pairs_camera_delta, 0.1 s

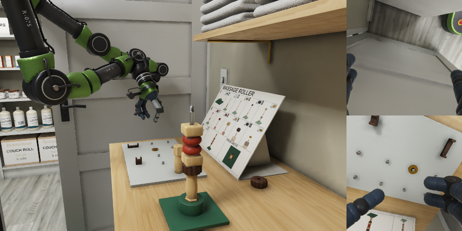R -88 19 967, 6 95 31, -65 -20 74, 48, tips 0 -33 130, 12 32 131, -12 32 131. L -132 -23 1353, 1 98 22, -89 11 -45, 126, tips 0 75 145, 12 -74 147, -12 -74 147. Base. Camera 378, -1 -98 -22

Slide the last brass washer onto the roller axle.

R: position x=+3 y=+34 z=+41 rotation rx=+0.5 ry=-0.5 rz=+0.4 grip=-1 thumb thumb_x=+0 thumb_y=+0 thumb_z=+0 index index_x=+0 index_y=+0 index_z=+0 middle middle_x=+0 middle_y=+0 middle_z=+0 | L: position x=+0 y=+0 z=+0 | base forward=+0 left=+0 turn_left=+0.0
